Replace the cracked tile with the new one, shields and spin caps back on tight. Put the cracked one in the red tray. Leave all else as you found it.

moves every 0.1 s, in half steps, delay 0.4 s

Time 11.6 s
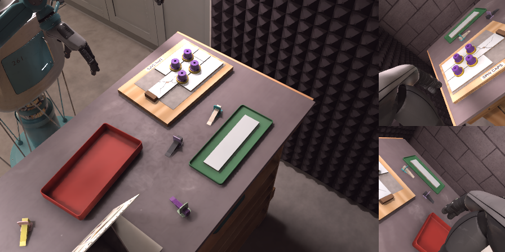C552 R407719486500600500583500444096t515488623i521606624m504606625e336692450 L450732586500600499417500556096t515512623i521394624m504394625e413732652

hold
B503503494
B512510479
B523519462
B532525450
B534527446
B531524450
B522518463
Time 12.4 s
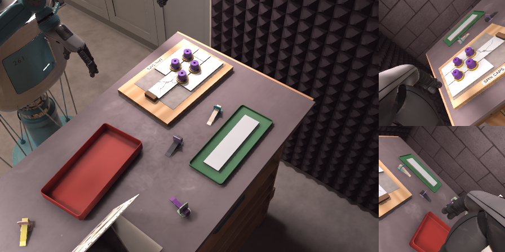C552 R407719482500600500580500440096t515488623i521606624m504606625e335691450 L454731580500600499420501560096t515512623i521394624m504394625e418731649

B511509482
hold
hold
hold
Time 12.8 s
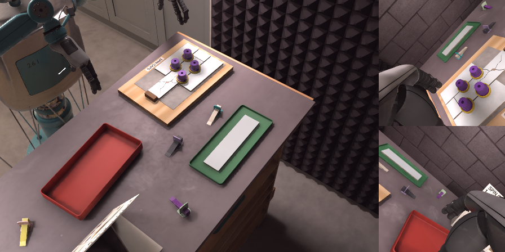C552 R413720466500600500569500428096t515488623i521606624m504606625e335692447 L476732555499600500431500572096t515512623i521394624m504394625e453732627

hold
hold
hold
hold
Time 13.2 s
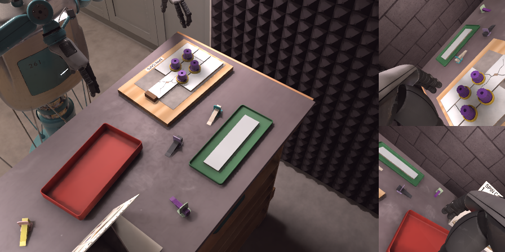C552 R412719466500600500569500427096t515488623i521606624m504606625e335692446 L476732554500600499431500573096t515512623i521394624m504394625e454731626

hold
Li501500500
Li502500500m501500500
Li502500500m502500500
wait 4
L510526493t500499500i501503501m500501500e487490521
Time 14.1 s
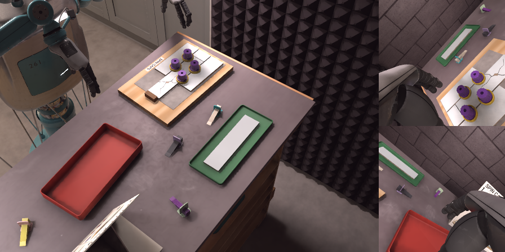C552 R412719466500600500569500427096t515488623i521606624m504606625e335692447 L476732554500600499431500573096t515512623i523395624m505394625e454732626

L519550486500504500500t500494501i501510501m500507500
L519550488500522500500t500489501i500514501m500512500
L515540489500546500500t500485501i500512500m500512500
L512530492500574500500t500487500i500511500m500512500
L510526493500594500500t500488500i500511500m500512500
L508524493500604500500t500489500i500510500m500512500
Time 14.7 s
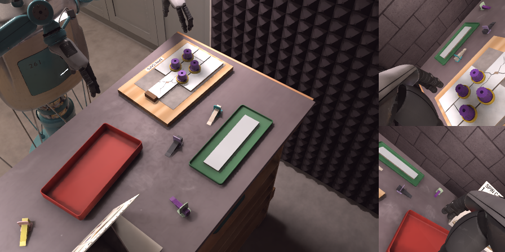C552 R412719466500600500569500427096t515488623i521606624m504606625e335692447 L478737553500600500432500573096t515510624i524399625m506396625e452730630

L508522493500606500500t500494500i500504500m500505500
L510524493500606500500t500496500i500503500m500505500e536518420
L508524493500604500500t500499500m500501500e532492427
L507518496499588498500t500490499i499507499m500506499e526476442
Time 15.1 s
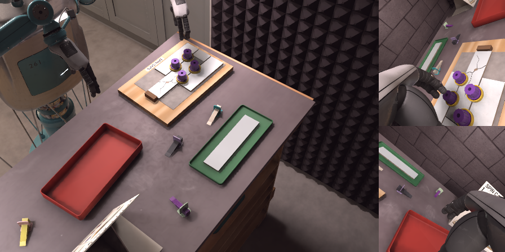C552 R412719466500600500569500427096t515488623i521606624m504606625e335692447 L481745551499600500485500599061t515492624i524417626m506414625e454738625

L505514496499570498500t500499500i500501500m500501500e519476452
L505514496502560499500t500491499i500504499m500506499e515474460
L505512494502558499500t500503500i500497500m500499500e512458469
L505512494500554500500i500497500e508446479
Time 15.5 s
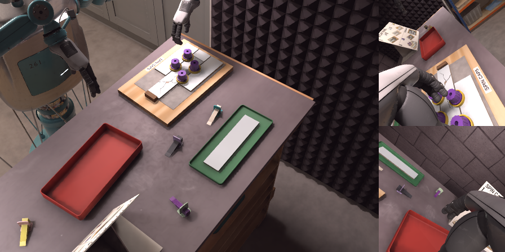C552 R412719466500600500569500427096t515488623i521606624m504606625e335692447 L482750550499600500551501586052t515487624i524421626m506419625e460740613

L503512497499552498500e508438479
L504512499500550500500e505434475
L506512498500552500500e503434468
L505514496500554500500e497434463
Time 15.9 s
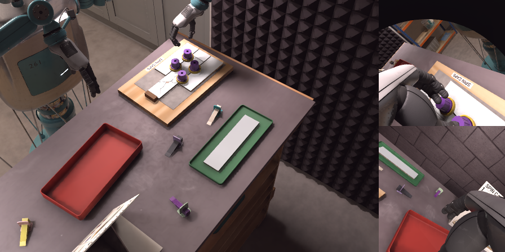C552 R412719466500600500569500427096t515488623i521606624m504606625e335692446 L484752549499600500585500552041t515480624i524425625m506424625e463733604

L503514497500556500500e495438457
L506514498500556500500e494444454
Re500500500 L506514498502560499500e491452449
L506516498501566498500e491462450
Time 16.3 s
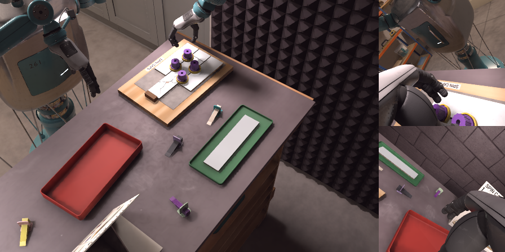C552 R412719466500600500569500427096t515488623i521606624m504606625e335692447 L485755548499600500599501516048t515485624i524421625m506421625e464719598

L504512499500550500500e491472465
L502504499500522500500e497488484
hold
hold
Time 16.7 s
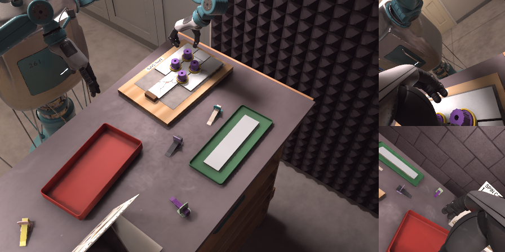C552 R412719466500600500569500427096t515488623i521606624m504606625e335691447 L486758547499600500596500474049t515485624i524421625m506421625e463707588

L501512498500500500500t500499500i500501500
L501520498t500493500i500506500m500506500
L499524498t500488500i500512500m500511500
L500524500t500489500i500512500m500511500e507520504
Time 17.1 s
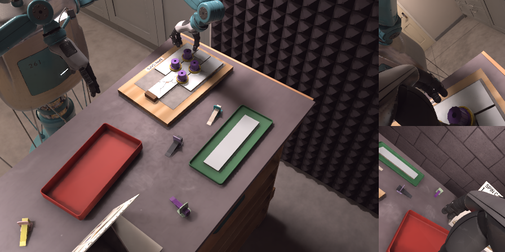C552 R412719466500600500569500427096t515488623i521606624m504606625e335691447 L486759547500600500588500453049t515485624i524421625m506421625e462704584

L500522500t500490500i500510500m500510500
L500516500t500493498i500503499m500503499
L500510500t502480493i499508497m500508496
L500508500t504468486i498514494m500513493
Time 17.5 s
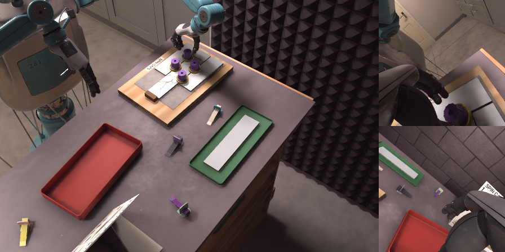C552 R412719466500600500569500427096t515488623i521606624m504606625e335691447 L486762547500600500588500453037t515479624i524427625m506427625e462706584

L498506501500498500500t504466485i498516495m500514494
L498504501500496500500t504465484i497517494m499515494
L498504501500494500500
L498504501500488500500t504466485
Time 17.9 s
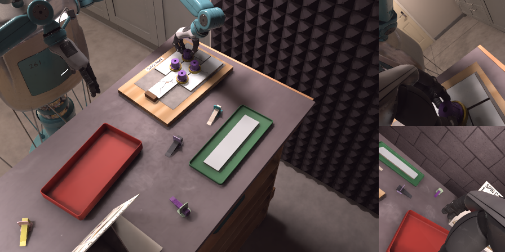C552 R412719466500600500569500427096t515488623i521606624m504606625e335692447 L486766547500600500588500453021t515471623i524435624m506435623e463708584

L498504501501472502500t504469487i498515495m500513495
L498506501501450502500t503471488i499514495m500512495
L498506501500424500500t503472489i499513496m500511496
L498506501500404500500t503474490
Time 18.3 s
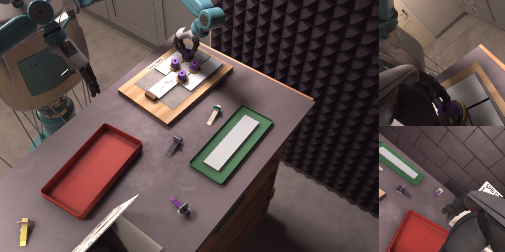C552 R412719466500600500569500427096t515488623i521606624m504606625e335692447 L487766547500600500589500455020t515470623i523436624m505436623e463708584

L498506501500396500500t503475491i498512497m500510497e494524590
L498504501500394500500t503476491i498511497
L498506499500394500500t503476492m501509497
L498506501500392500500t503478493i498510497
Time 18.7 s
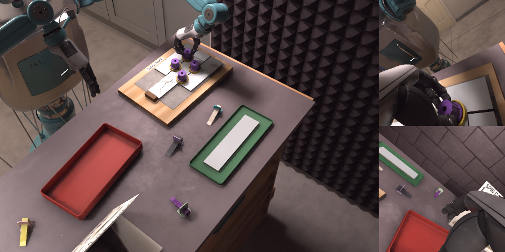C552 R412719466500600500569500427096t515488623i521606624m504606625e335692446 L487766547500600500599500489020t515470623i524436624m505436624e463710590

L500506500498392501500t503478493m500508497
L500506500498394501500t504479493i498509497
L500506500498396501500t504480493i498508497m499507497
L500506500498396501500
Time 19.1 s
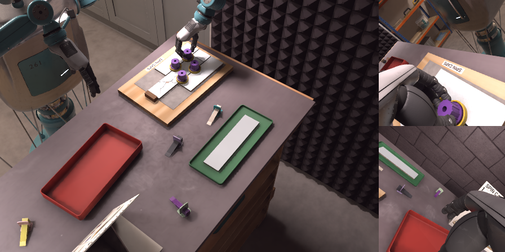C552 R412719466500600500569500427096t515488623i521606624m504606625e335692446 L486766547501600501573499568020t514471623i524436625m506436624e459716615

L500506500498398501500t504478493i498509497m500508497
L502506499500402500500t505474490i498512496m500511496
L502506499500402500500t505473490i498513496
L502506499500400500500t505471489i497515496m500513496
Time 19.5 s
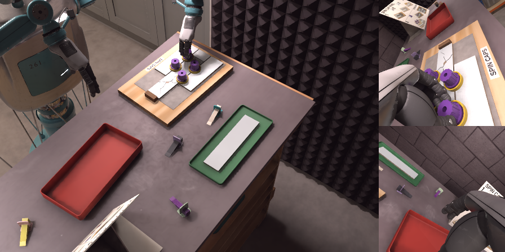C552 R412719466500600500569500427096t515488623i521606624m504606625e335692446 L486766547501600501514499599020t514471623i524436624m506435624e453722628

L502506499499396498500t504471489
L502506499499394498500e532462453
L502506499500392500500t504473490i498513496m499511496
L502506499500392500500t504476491i499512496m499510496e540446417
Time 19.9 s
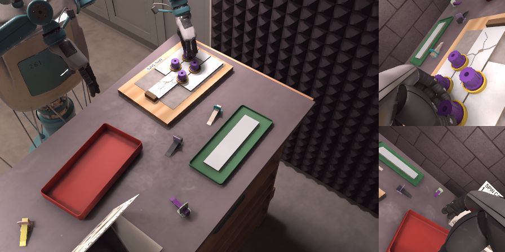C552 R412719466500600500569500427096t515488623i521606624m504606625e335692446 L486765547500600501444499583020t515470623i524436624m506436624e449726634

L502506499500394500500t503478493i499511497m500509497
L502506499502394499500t503480494i498510497m500508497e530452401
L501506502502392499500i498509497m500507497
L501506502502392499500t504481494i498508497e517472405
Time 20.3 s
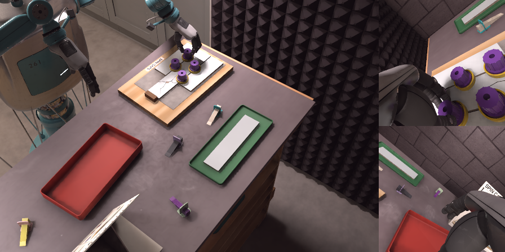C552 R412719466500600500569500427096t515488623i521606624m504606625e335691447 L486765547500600500402500521020t515471624i523436625m506436625e455719625

L500506500502394501500t504482495m500506498e509474414
L500506500502394499500t504481494m500507498e504478424
L500504500502420499500t504478493i498511497m500509497
L500504500502462499500t503476492i498512497
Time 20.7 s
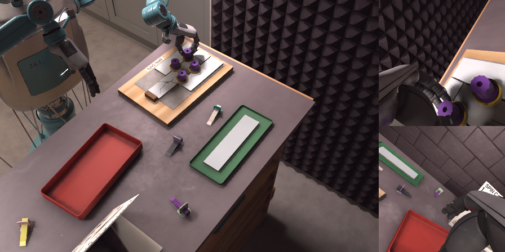C552 R412719466500600500569500427096t515488623i521606624m504606625e335691447 L486765546500600499421499438020t515471624i524436625m506436624e462709601

Lt503475491i498513496m500510496
L501506502
Lt503478492i498512496
Lt502489497i499506498m500505498
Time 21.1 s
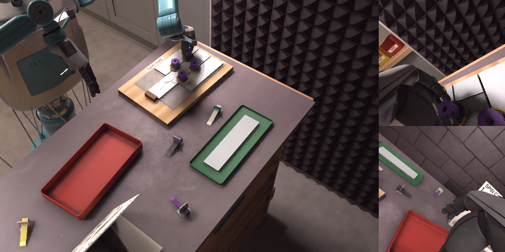C552 R412719466500600500569500427096t515488623i521606624m504606625e335691447 L486765546500600500474500404020t516471624i524436625m506436624e462706590

L501504502501506502500t500501500i500499500m500500501
L501504502501516502500m500499500
L501504502500528500500t500501500i500498500m500498500
L501504502500552500500t500501500i500498500m500497500
L500504500500582500500t500502500i500497500m500496500e494498554
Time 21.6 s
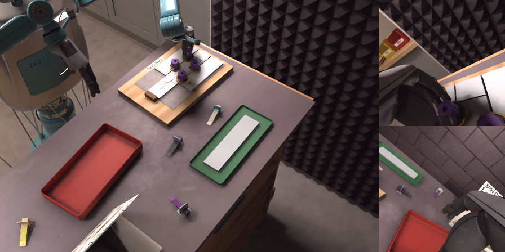C552 R412719466500600500569500427096t515488623i521606624m504606625e335691447 L486765546500600500474500403021t515471624i524436625m506436624e462706590

L501502502500602500500t499502500
L501500502500608500500m500499500
L500498500498606501500i500499500
L499500498499606502500
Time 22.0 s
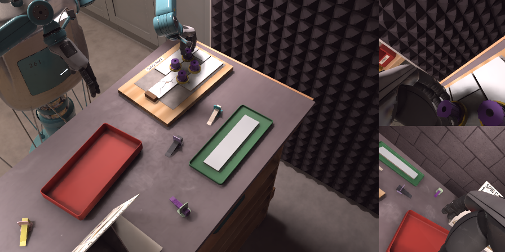C552 R412719466500600500569500427096t515488623i521606624m504606625e335691446 L486766547500600500446500416026t516474624i524433625m506433625e462706594

L500500500500608500500i500499500
L501500502500608500500t500501500m500499500
L501500502500606500500
L501500502498604501500
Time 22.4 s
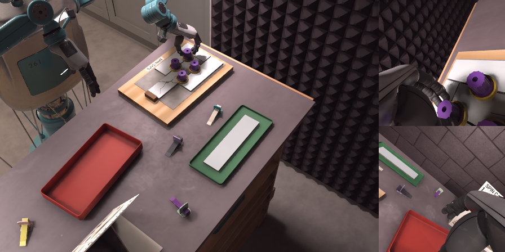C552 R412719466500600500569500427096t515488623i521606624m504606625e335691446 L486766546500600500402500479030t515476624i524431625m506431625e459710612

L500500500499602502500
L502500499499598502500
L502502499499598502500
L502500499498598501500
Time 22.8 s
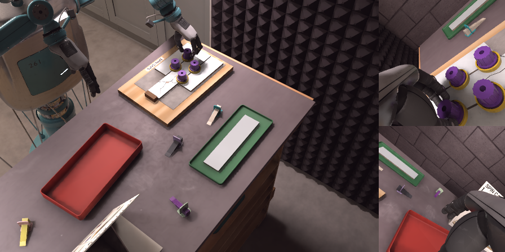C552 R412719466500600500569500427096t515488623i521606624m504606625e335691446 L486766547500600501416500555031t515476624i524430625m506430625e452722630

L500500500498598501500
L500500500500602500500
Re500502500 L500500500500606500500e541458427
L499498498500608500500
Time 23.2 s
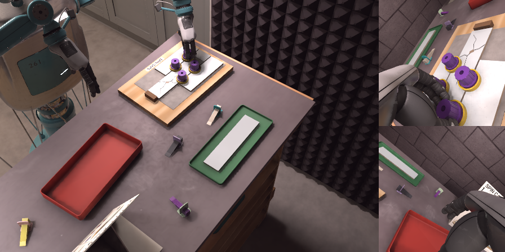C552 R412719466500600500569500427096t515488623i521606624m504606625e335691446 L486766547500600501474499597031t515476624i524430625m506430625e449725634

L502496499500608500500
L500500500501610502500
L499502498501608502500e526486394
L499502498502608499500
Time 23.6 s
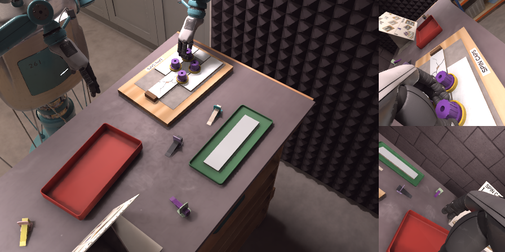C552 R412719466500600500569500427096t515488623i521606624m504606625e335692447 L486766547500600500556500583032t515477624i524430625m506430625e458717619

L500500500502608499500e508488410
L498500501502608499500
L498502501502598499500e499484442
L501502502502560499500
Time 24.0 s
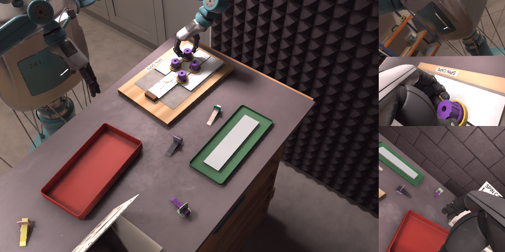C552 R412719466500600500569500427096t515488623i521606624m504606625e335691447 L486766547500600499596501527032t515477624i524430625m506430625e463714602

hold
L501500502501504498500
hold
hold
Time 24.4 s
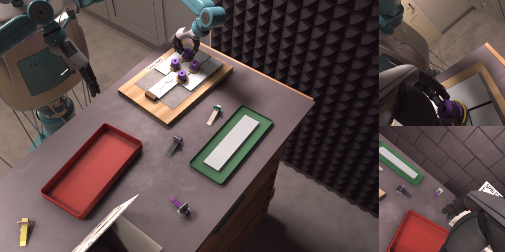C552 R412719466500600500569500427096t515488623i521606624m504606625e335691447 L486766547499600499589500454032t515477624i524430625m506430625e464711585

Lt500498500i500502500m500502500
Lt500496500i500504500m500504500
hold
Lt500500501i500504500m500504500
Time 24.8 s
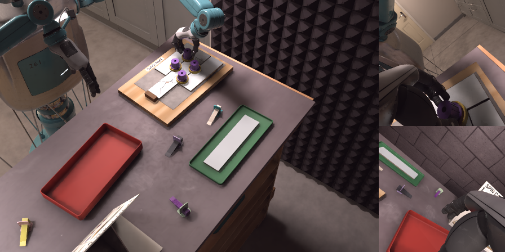C552 R412719466500600500569500427096t515488623i521606624m504606625e335691447 L486766547500600500588500452032t515477624i524430625m506430625e464711585

Lt500502500i500504500m500504500
Lt501491498i500503499m500503499
Lt502475492i498510497m500509496
Lt504463485i498516494m500515493
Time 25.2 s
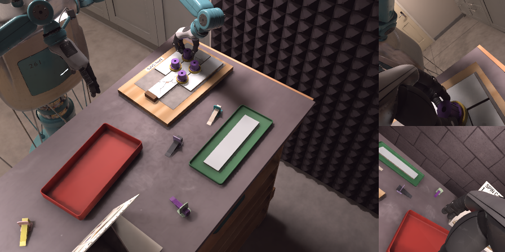C552 R412719466500600500569500427096t515488623i521606624m504606625e335691447 L486766547500600500588500453026t515474624i524434625m506434625e464711585

L500500500500494500500
L499500498500468500500t502472490i498514496m499513495
L500500500500440500500t501476492i497511496m499512495e501502525
L498500501500416500500t501480493i497510497m499510496
L500500500500400500500t501483495i498508498m500509497
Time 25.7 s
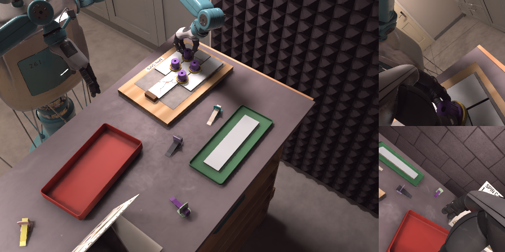C552 R412719466500600500569500427096t515488623i521606624m504606625e335691447 L486766547500600500588500453020t516471624i524436625m507436624e464711585

L500500500500396500500t502484496i499507498m500508497
L500500500500396500500t502486496m500507497
L500500500500394500500t502484496m500508497
L500500500499394498500t502482495i499508498m499509497
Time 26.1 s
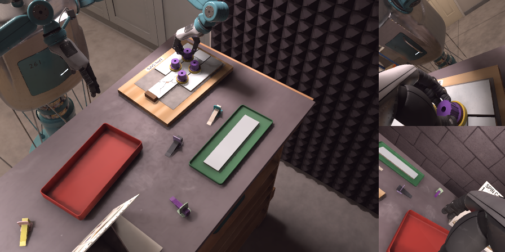C552 R412719466500600500569500427096t515488623i521606624m504606625e335692447 L486766547500600500600500510021t515472624i524436625m506435625e463713595

L500500500499394498500t502479493i498509497m499510496
L501500502498394501500
L502502501498396501500
L502500499499400498500i499510497m500511496
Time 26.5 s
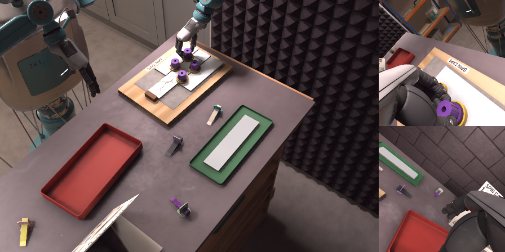C552 R412719466500600500569500427096t515488623i521606624m504606625e335692446 L486766547500600501571499571021t515472624i524436625m507435625e461715611

L502500499499402498500
L502500501498402501500t503479493i498511497
L502500501498400501500
L502500501500400500500
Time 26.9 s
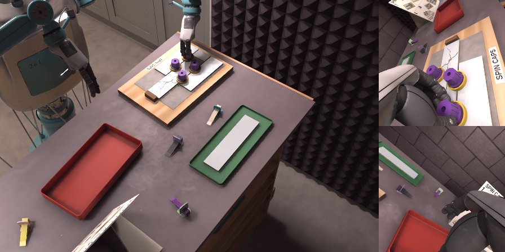C552 R412719466500600500569500427096t515488623i521606624m504606625e335692446 L486766547500600501502499600021t515471624i524436625m506435625e453722629

L502500501500398500500
Re500502500 L502500499500394500500t502481494i498510497e533458450
L502500499500394500500
L501500502499394498500e538442417
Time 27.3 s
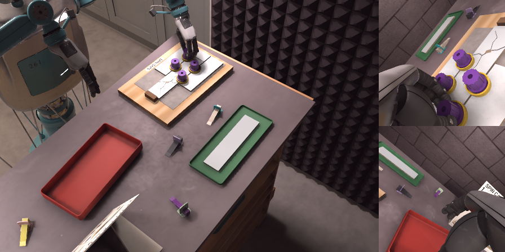C552 R412719466500600500569500427096t515488623i521606624m504606625e335692447 L486765547500600500435500576021t515471624i524436625m506435625e449726635

L501500502500394500500m500509496
L500500500502394499500e529448397
L500500500502394499500
L501500502500394500500e514472410
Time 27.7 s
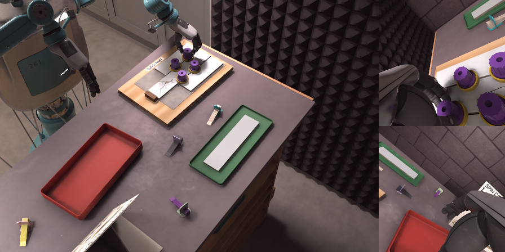C552 R412719466500600500569500427096t515488623i521606624m504606625e335692446 L486765546499600500400499510021t515472624i523436625m506436625e455718625

L501500502500394500500
L500500500502396499500e505488427
L498500501502426499500
L498500501500468500500
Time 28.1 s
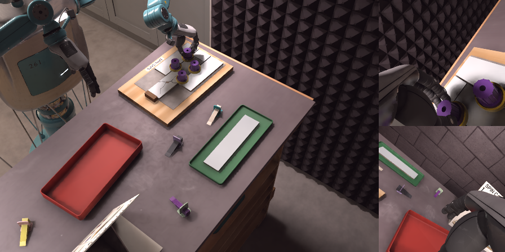C552 R412719466500600500569500427096t515488623i521606624m504606625e335692447 L486765547500600500423500436021t516472624i523436625m506435625e461708605

hold
hold
L500500500500506500500t501483495i499508497m499509497
L500500500500512500500t500492498i500504499m500504499
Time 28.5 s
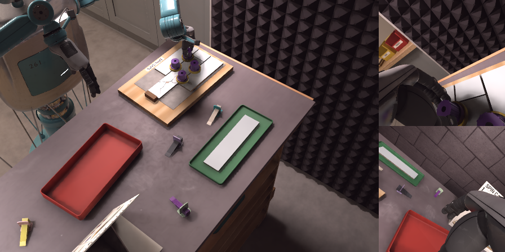C552 R412719466500600500569500427096t515488623i521606624m504606625e335692446 L486765547500600500475500403021t516472624i523436625m507435625e462706590

L498500501500522500500t500501500i500499500m501500500
L498500501500538500500t500501500m500499500
L500500500498566501500t499501500i499499500m500498500e494494544
L502500499498592501500t499501500i500498500m500497500
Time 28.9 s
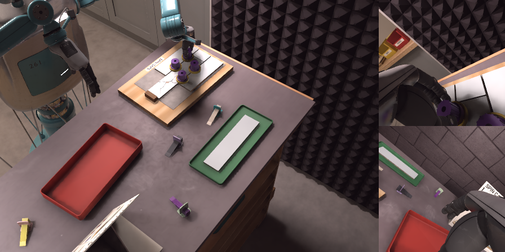C552 R412719466500600500569500427096t515488623i521606624m504606625e335692446 L486765547500600500474500403021t516472624i524436625m506435625e462706590

L500500500500604500500t499503500i500497500m500496500
L500500500500608500500m500498500
L500500500498608501500i500498500
L500500500498606501500m500499500
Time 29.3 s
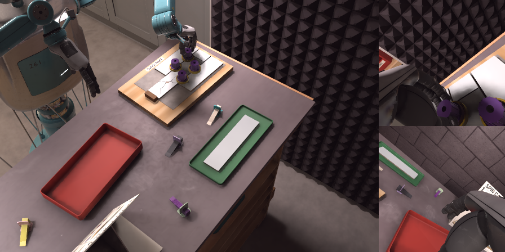C552 R412719466500600500569500427096t515488623i521606624m504606625e335692446 L486765547499600500433500426026t516474624i523434625m507433625e461706599

L501500502500606500500i500499500
L501500502500606500500i500499500
L501500502498606501500
L501500502498604501500
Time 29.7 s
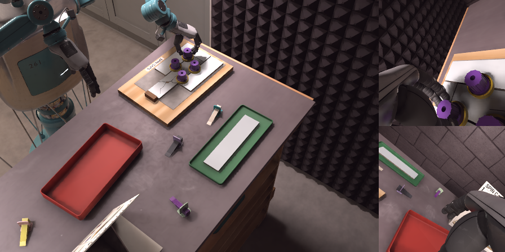C552 R412719466500600500569500427096t515488623i521606624m504606625e335692446 L486765546499600500401499487031t515477624i524431625m507431625e459711614

L500502500499600502500
L502500499499598502500
L502500499498598501500
L502500499498598501500
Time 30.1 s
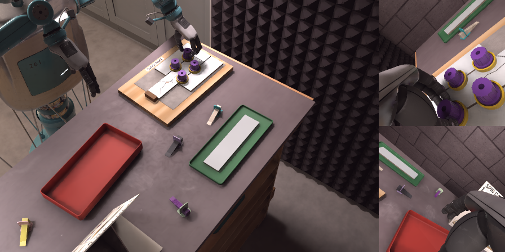C552 R412719466500600500569500427096t515488623i521606624m504606625e335692446 L486765547500600501421500561032t515477624i524430625m507430625e451723631

L502500499500600500500
Re500502500 L500500500500604500500e538458438
L500500500500608500500
L502496499500608500500
